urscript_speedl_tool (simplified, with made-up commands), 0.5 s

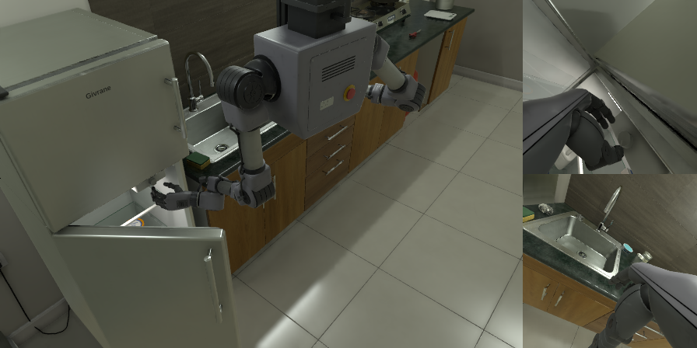R 198 893 1590, 0 100 0, -63 0 78, 96, tips 15 -12 123, 26 105 124, 5 106 125, -16 106 122, -40 102 103. L -428 986 1174, -74 0 68, 67 10 73, 38, tips 15 -20 124, 23 -73 125, 5 -72 125, -12 -66 122, -32 -65 110. Base. Camera 1943, -2 62 78, 100 4 0

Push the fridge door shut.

right: speedl(in_tool([0.000, 0.000, 0.000, 0.00, 0.00, 0.00]), a=5)
right: rq_move(0)
right: set_thumb([0.000, 0.000, 0.000])
right: set_index([0.000, 0.000, 0.000])
right: set_middle([0.000, 0.000, 0.000])
right: set_ring([0.000, 0.000, 0.000])
right: set_little([0.000, 0.000, 0.000])
left: speedl(in_tool([0.000, -0.001, -0.096, 0.00, 0.01, 0.06]), a=5)
left: rq_move(153)
left: set_thumb([0.000, -0.002, 0.001])
left: set_index([-0.001, 0.002, 0.002])
left: set_middle([0.000, 0.000, 0.000])
left: set_ring([-0.001, -0.009, 0.000])
left: set_little([-0.003, -0.008, 0.000])
set_base([0.000, 0.000, 0.000])
